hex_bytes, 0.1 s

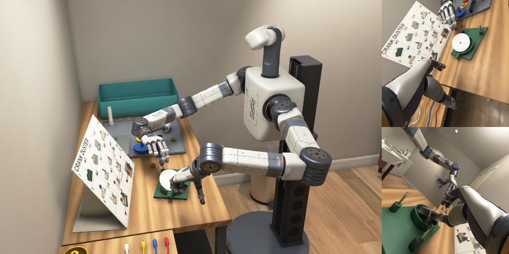R -133 817 1300, 28 71 -64, 41 -70 -59, 24, tips 15 27 125, 23 66 125, 6 67 125, -10 40 66, -21 39 59. L -27 794 1045, 0 100 0, 78 0 -63, 96, tips 15 12 123, 23 -106 124, 6 -106 125, -10 -40 66, -22 -39 60. Base. Camera 926, -1 45 89, 100 2 0

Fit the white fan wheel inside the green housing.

8057EB81F7F47FA7F1C0F800800800800800800800800800800800800800800800800800800800800800000800800800800800800800800800800800800800800800800800800
